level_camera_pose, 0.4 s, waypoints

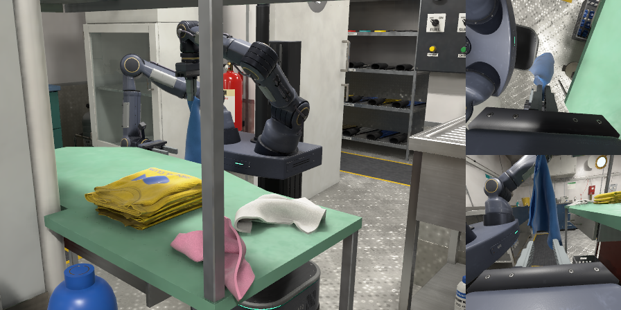R -238 452 1752, 78 0 -62, -62 0 -78, 38. L -143 230 1661, 0 100 0, -57 0 -82, 4. Base. Camera 1267, 0 26 97, 100 0 0
R441613688578500438438500422038 L464558665500600500443500418004 B500500500

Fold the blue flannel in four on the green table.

L464557665501600500443500418000
